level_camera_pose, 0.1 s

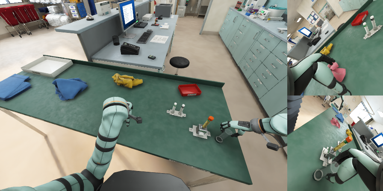R 435 539 244, 0 100 0, -77 0 63, 31, tips 12 18 104, 18 61 105, 3 61 105. L -74 461 301, 0 100 0, -7 0 -100, 81, tips 13 10 103, 18 -89 104, 3 -89 105. Base. Camera 641, 0 72 69, 100 1 0
R609635311500600500423500563031t500500500i500500500m500500500 L482615325500600500493500400081t500500500i500500500m500500500 B500500500

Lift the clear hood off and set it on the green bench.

R609635311500600500423500563035t500498500i500503500m500502500
